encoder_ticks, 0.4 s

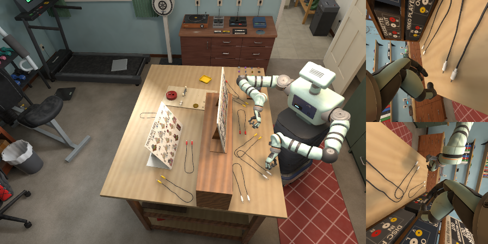R joints 78 66 -49 129 75 -73 13, 537 -114 189, 66 -14 -74, 21 98 0, 10, tips 14 23 91, 15 55 91, 5 37 62. L joints 90 48 -77 101 84 -125 105, 596 182 82, -3 58 -82, -100 -4 0, 10, tips 14 -23 91, 15 -55 92, 5 -37 63. Torso joints 172. Base. Camera 1405 515 1413, -30 -58 -76, -85 52 -6
2933,2796,1487,3513,2899,1215,2201,10,14,23,91,15,55,91,5,37,62,3071,2596,1168,3198,3003,625,3247,10,14,-23,91,15,-55,92,5,-37,63,172,0,0,2048

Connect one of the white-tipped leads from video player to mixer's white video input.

2932,2796,1487,3513,2899,1216,2200,10,15,23,90,15,55,91,5,37,63,3032,2563,1143,3152,2945,665,3261,10,15,-23,90,15,-55,92,5,-37,63,172,0,0,2048
